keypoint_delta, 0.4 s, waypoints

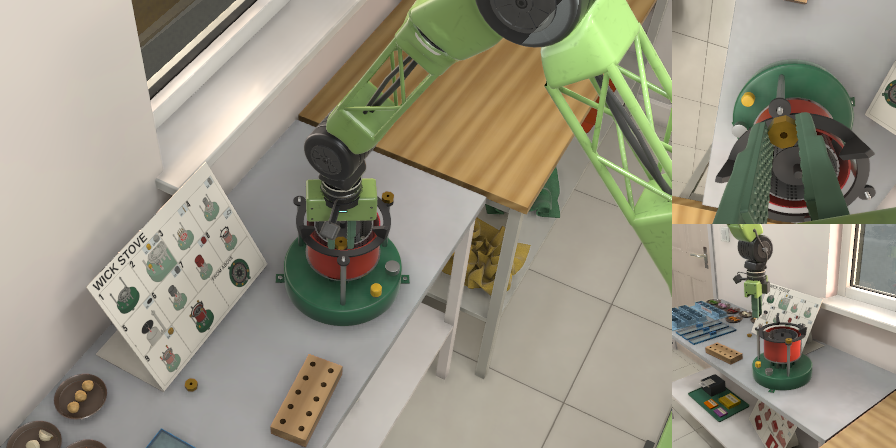R 13 1233 1032, 0 100 0, -100 0 -3, 20. Base. Camera 1445, 0 75 66, 100 0 0

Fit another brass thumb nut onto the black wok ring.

R505505503484499516515499486 B500500501
